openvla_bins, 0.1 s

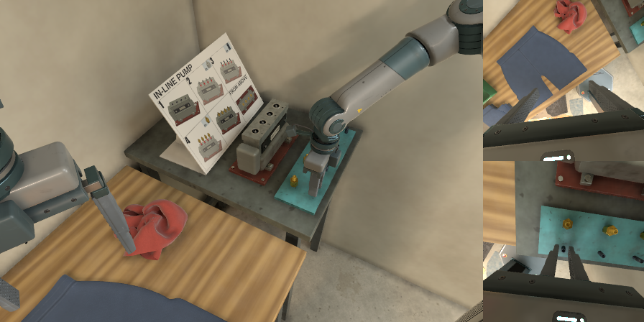R 213 78 904, 5 69 72, 51 -64 58, 24. L -209 131 385, 5 69 72, 87 -39 31, 128. Base. Camera 752, -5 -69 -72

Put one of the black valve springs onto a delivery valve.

127 128 128 128 128 128 48 128 128 128 128 128 128 255 128 128 128
